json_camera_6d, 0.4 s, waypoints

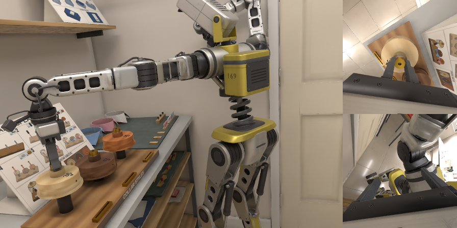R 293 -321 1358, 68 67 -29, 16 -52 -84, 110. L -326 134 747, 11 96 26, -54 -16 82, 26. Base. Camera 467, -11 -96 -26
{"right": {"position": [0.293, -0.321, 1.358], "rotation": [0.714, -0.524, 0.463, 0.158, -0.524, -0.837], "gripper": 0.110}, "left": {"position": [-0.326, 0.134, 0.747], "rotation": [-0.832, 0.229, -0.504, -0.543, -0.158, 0.825], "gripper": 0.026}, "base": [0.000, 0.000, 0.000]}

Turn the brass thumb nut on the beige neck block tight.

{"right": {"position": [0.292, -0.321, 1.358], "rotation": [0.720, -0.523, 0.457, 0.153, -0.523, -0.839], "gripper": 0.110}, "left": {"position": [-0.326, 0.134, 0.746], "rotation": [-0.831, 0.226, -0.509, -0.547, -0.161, 0.822], "gripper": 0.038}, "base": [0.000, 0.000, 0.000]}
